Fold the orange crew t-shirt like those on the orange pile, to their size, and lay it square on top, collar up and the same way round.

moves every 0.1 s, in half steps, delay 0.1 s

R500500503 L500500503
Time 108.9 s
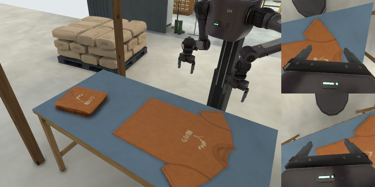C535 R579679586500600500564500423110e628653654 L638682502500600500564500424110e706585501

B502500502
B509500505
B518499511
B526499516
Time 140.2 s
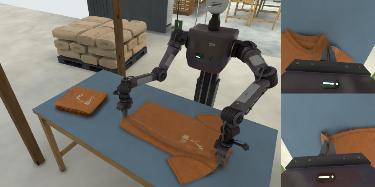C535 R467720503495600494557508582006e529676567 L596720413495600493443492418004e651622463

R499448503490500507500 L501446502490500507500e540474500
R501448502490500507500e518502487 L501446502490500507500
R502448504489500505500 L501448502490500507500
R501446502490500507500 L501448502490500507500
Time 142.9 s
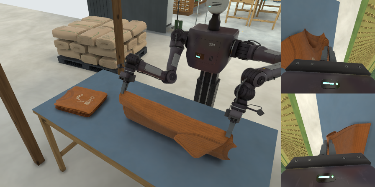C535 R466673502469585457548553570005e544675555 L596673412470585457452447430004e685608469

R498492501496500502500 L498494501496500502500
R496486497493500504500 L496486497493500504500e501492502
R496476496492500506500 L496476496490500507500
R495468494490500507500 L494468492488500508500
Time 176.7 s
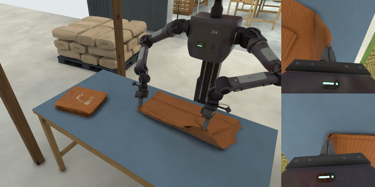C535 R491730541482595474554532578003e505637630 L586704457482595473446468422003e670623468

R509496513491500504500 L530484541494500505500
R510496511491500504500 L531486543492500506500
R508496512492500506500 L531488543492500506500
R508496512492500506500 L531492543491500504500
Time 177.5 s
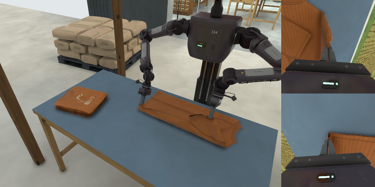C535 R494729546474589462551546573003e505629639 L599700475474589462449454427003e685622472

R508502512492500506500 L531508543492500506500
R508502512492500506500 L529510544492500506500
R508502512492500506500 L524510539494502505500
R506502508494500505500 L519508529494500505500
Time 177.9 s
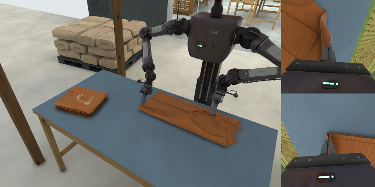C535 R496729548470585457549552570003e505626641 L605702485470585457451448430003e694621477

R505502506495500503500 L513508525496500504500
R505502506496500502500 L512506523496500504500
R504500504495500503500 L507504523496500504500
R504502504495500503500 L511506517496500504500e452488468
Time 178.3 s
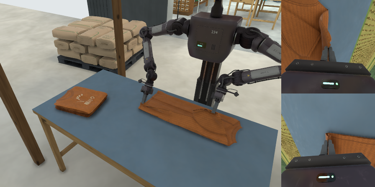C535 R497729549468583454547556568003e505625642 L609704490468583454453444432003e697617477

R504502507497500504500 L513508513496500504500e448506472
R504502507497500504500 L515506512495500503500e453534486
R505502506495500503500 L516510514495500503500e453554497
R505502506493500504500 L517514516493498504500e452570502
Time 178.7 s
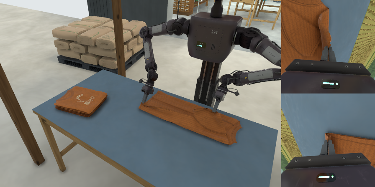C535 R497729550467581451546559566003e506625643 L611705494466581453454442433003e688619473

R505502506494500505500 L513514521494498505500e486584530
R505504506496500504500 L514516520493498504500e533584557
R505504506495500503500 L520518517493498504500e561566572
R505504506495500503500 L519518515493500504500e558544567
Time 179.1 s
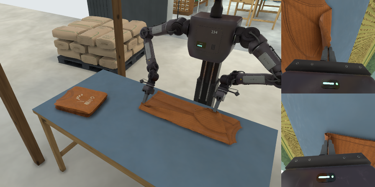C535 R498730551465578448544563564003e507625644 L614708498464578449456438435003e686635479

R504504507496500504500 L515518517493500504500e543530554
R503504505494500505500 L514524520494500505500e531526549
R505508506492500506500 L517534525492500506500e527528549
R506510508492502506500 L520538526492500506500e520526548
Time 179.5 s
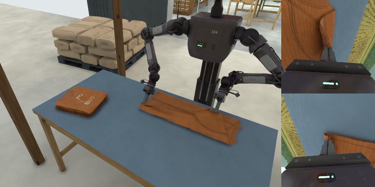C535 R499731553462574445542567561003e508627645 L618713502462574445458433439003e697643492

R504508507492500506500 L516540523492500506500e514522540
R503510505494500505500 L512544519493500504500e509520536
R504512504495500503500 L511548517495500503500e508518534
R504510503495500503500 L509546513497500504500e506516530
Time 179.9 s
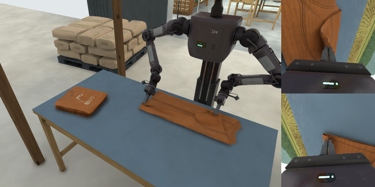C535 R500733554459570441540572558003e511630645 L621723507459570441460428443003e700649502

R504510503 L509544509497500504500e507514528
R501508502496500502500 L506536508e506512526
R501506502 L503526505498500501500e504508521
R501504502 L503516501e502504513
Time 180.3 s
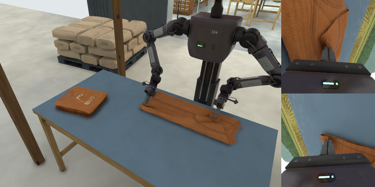C535 R500735554459568439538574555003e512633646 L622731509458568440462426444003e702652508

L503508501
R502502499
hold
hold
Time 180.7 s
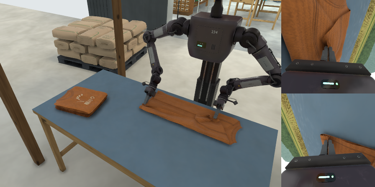C535 R500736554459567439539574555003e512633646 L622733509458567439462426444003e702652510

hold
hold
L499502498
L499502498498500501500
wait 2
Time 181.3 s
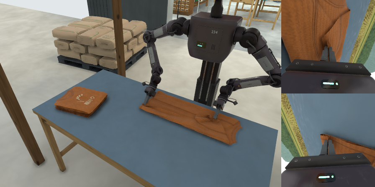C535 R500736554458568439539574555003e513633646 L622733508458567439462426445003e702653510

R503500505497500504500 L502502499
R506500508496500504500 L504504494e508494503
R506500508495500503500 L504504491e512492505
R506500508495500503500 L504504494e509494504
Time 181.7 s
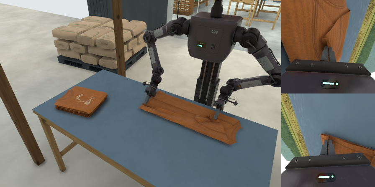C535 R501736555457565438537576554003e513634646 L622733507458567439462426445003e702652510

R506502508496500504500 L504504494e505496502
R506502508496500504500 L504504494
hold
hold
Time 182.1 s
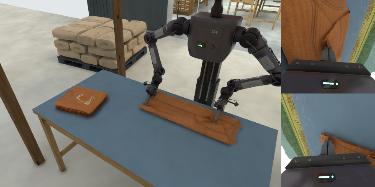C535 R502736557456562436535578551003e515635647 L623734506458567439462426445003e703651511

R500500500498500501500
hold
hold
R501502502500500500516 L500500500500500500517
hold
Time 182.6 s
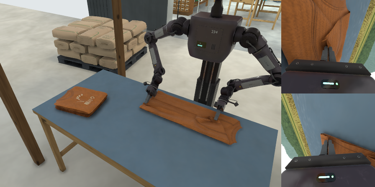C535 R502736557455562435535579551003e515635647 L623734506458567439462426445003e703651511

hold
R502500499
hold
hold
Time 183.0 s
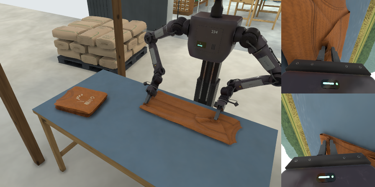C535 R502736557456562435535579551018e515635647 L623734506458567439462426445020e703651511

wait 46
R505500506 L505500506
R509498513502500499500 L511498512502500499500e513496512
R514494520 L515494521e520494521
R519492524504500498500 L519490529504500498500e522492525
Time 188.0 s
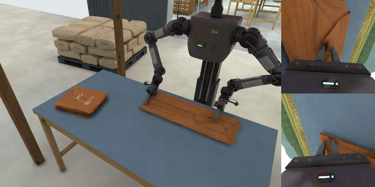C535 R503736558456562435535578551019e515635647 L624734507458568439462426444020e705651512

R518488527503500496500 L518486527504500498500e523488524
R515484526504500496500 L518484522504500496500e524484521
R513482522510500493500 L518480518508500494500e524478512
R507478519515502490500 L515478512512500492500e521476498
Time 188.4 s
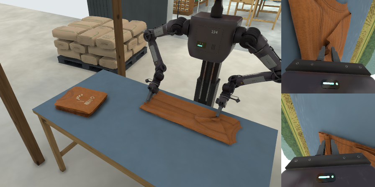C535 R507733564457565437537576553019e513630649 L628731513460570441460429442020e710648517

R505474515519500488500 L512476510513500491500
R505470515519500488500 L511474508513500491500
R503464514516500487500 L510470506513500491500
R503462514516500487500 L508468507515500490500
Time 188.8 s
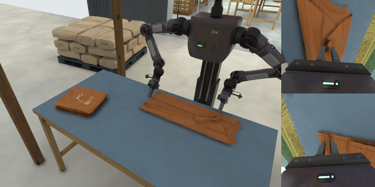C535 R508727568463576447543565562019e506617647 L631725516465578449455438436020e714643515

R501464511517500489500 L507468505513500491500
R500466509515500490500 L504472503510500493500
R500472504510500493500 L503478501508500494500
R500482504506500495500 L500484500505500497500
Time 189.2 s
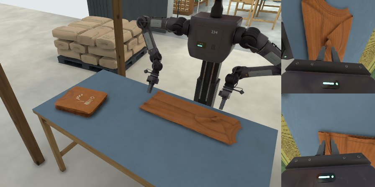C535 R508718570470585456548553569019e500601642 L632718517470585457451448430020e716638512

R499492503
hold
L503500501
hold
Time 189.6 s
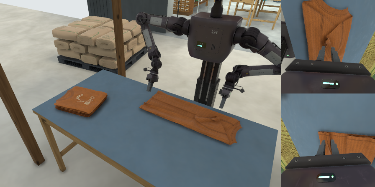C535 R508716571472587459550550571019e499596641 L632716517471587459451450429020e716637511

hold
hold
L498504496500500500480
L496506491
L490508485
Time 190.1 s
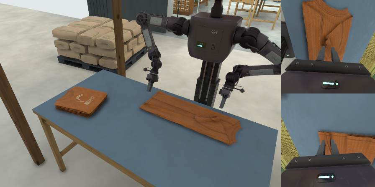C535 R508716571472587459550550571019e499596641 L632716516471587459451450429020e716637511

L487508479
L486510476
L485514474
L485516474
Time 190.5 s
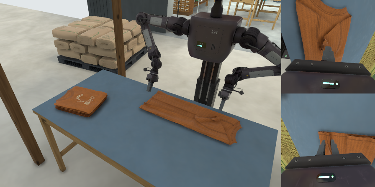C535 R508716571472587459550550571019e499596641 L629717512471587459451450429000e715637509

L486516476
L486516476
L486518476
L484518477
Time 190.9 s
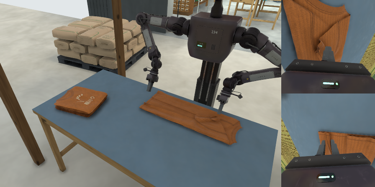C535 R508716571472587459550550571019e499596641 L625721506471587459451450429000e714637506

L483520475
L483522475
L485524479
L490526485
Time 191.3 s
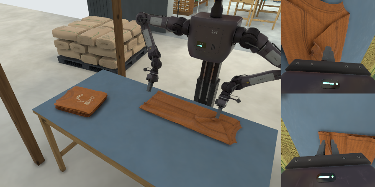C535 R508716571472587459550550571019e499596641 L622726500471587459451450429000e712638505

L496526496
L503526505
L509526513
L515520521
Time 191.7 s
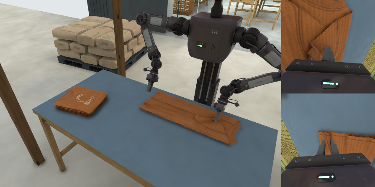C535 R508716571472587459550550571019e499596641 L620731499471587459451450429000e710640505

L518510527
L520504530
L520504530
L521504532
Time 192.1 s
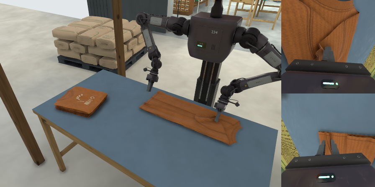C535 R508716571472587459550550571019e499596641 L624734504471587459451450429000e711642508

L522504529
L519504529
L519506529
L520504530502500499500
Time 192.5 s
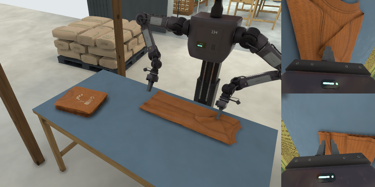C535 R508716571472587459550550571019e499596641 L628735511471587459451450429000e712642510

L522502529503500496500
L522498529504500496500e502494499
L520494530508500494500
L516488519510500493500
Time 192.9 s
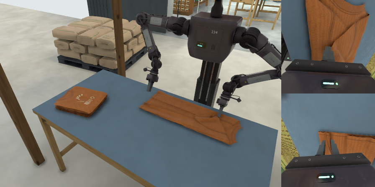C535 R508716571472587459550550571019e499596641 L633735517473588461450453428000e713642512

L512484510510500493500
L506480504508500494500
L505476502507500496500
L505470502507500496500
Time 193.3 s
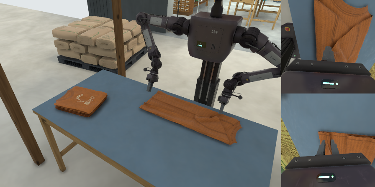C535 R508716571472587459550550571019e499596641 L635731520478592467447460425000e714638510

L506466499508500494500
L507466496506500495500
L506468495505500497500
L505474497505500497500
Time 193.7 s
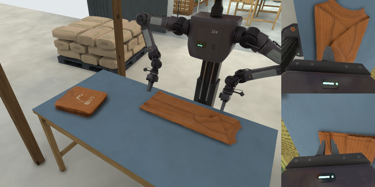C535 R508716571472587459550550571019e499596641 L636724520481594472446466423000e716631506

L504482498
L502492499
hold
hold
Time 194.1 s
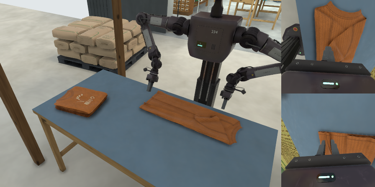C535 R508716571472587459550550571019e499596641 L637719519482595475446469422000e717627503

hold
B500500495
B500499486
L501500502 B500497476
B499496467
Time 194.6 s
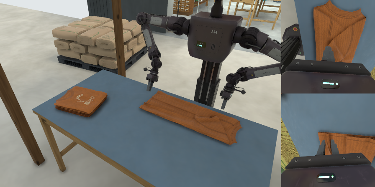C535 R508716573471587459551550570019e500596643 L636719519482595475444469423000e715627502

B499496458
R501500502 B499496449
B499495442
B499494437
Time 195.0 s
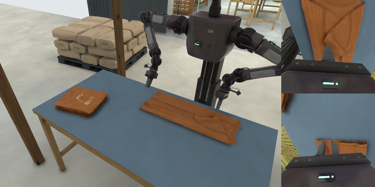C535 R506716589466587463560550563019e508596659 L626719519479595477435469431000e703627492

B499493432
B499493427
B499493424
B499493422
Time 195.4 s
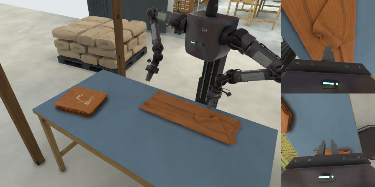C535 R507716614459587471571550549019e524596683 L610719521475595482422469446000e680627478

B498492422
B498492423
B499493425
B499494428
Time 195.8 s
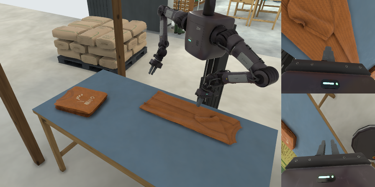C535 R516716643453587482581550530019e548596706 L593719528471595489411469466000e650627470

B499494432
B499494438
B499494445
B499495452
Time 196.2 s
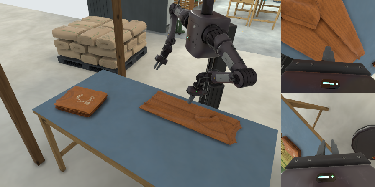C535 R529716666451587492586550512019e574596721 L580719537469595495406469486000e623627468

B499496460
B500497469
B500498479
B500499489
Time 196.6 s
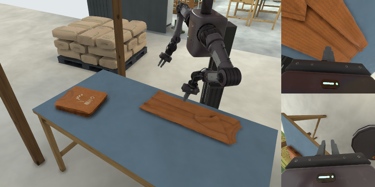C535 R539716679450587498587550501019e590596727 L573719544469595499405469498000e607627470

hold
hold
R500500488500502498538 L492500501500502498540
R500500474499504494500 L484500502501504496540
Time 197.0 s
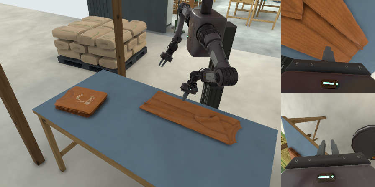C535 R540716680450587499587550500019e593596728 L572719545469595500405469500000e604627470

R497502463499504490500 L476500501501504496540
R498502457499506490500 L471500502499506494540
R498502455497506490500 L469498502499506494540
R498502455498506488500 L472498498499506492537
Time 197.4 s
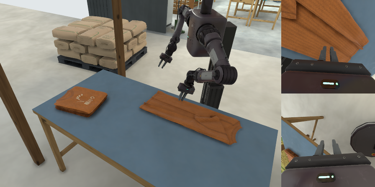C535 R539716673455589501589545496034e595603728 L566719546472596501404472503019e601624469

R496500455500506488500 L472500500499506492500
R497500453500506488500 L470500500499506492500
R500502443498506486500 L462500501499508492500
R499504435498508484500 L456502498497510490500
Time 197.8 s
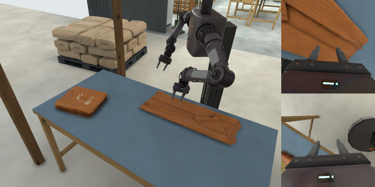C535 R539716662464593501593536491057e597617726 L559718546477597501403477508056e599628471

R498504431499510482500e466630439 L450502499498510488500
R496504429499510482500e440620425 L445500500498510488500e448558539
R497504439498508484500e435588430 L454500499497510490500e443534528
R501504452498506488500e430540454 L468500499497508492500e453516518
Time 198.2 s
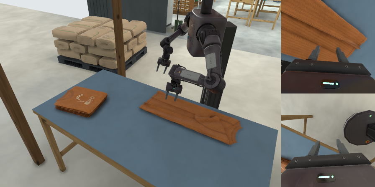C535 R538716647476597501596524484057e590643713 L547718546485599502402485515056e592642478

R503504462499504490500e410492479 L478500501499506494500e460506512
R505502468499504490500e401470488 L477500503499506494500e464502511
R501504462500506488500e396464477 L467502501499506494500e458502514
R500506445498508484500e391466458 L455502502499508492500e439492514
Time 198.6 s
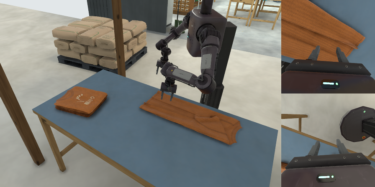C535 R537717637484599501597516480057e571645706 L540718546491600501403491520056e583644481

R499504437499510482500e399472445 L447500501497510490500e425478514
R500504431499510482500e414480435 L441500502497510490500e421472515
R502506428498514486500e431488434 L441502502499514492500e429472518
R502512428499520492500e443492433 L439506503501520496500e441474518
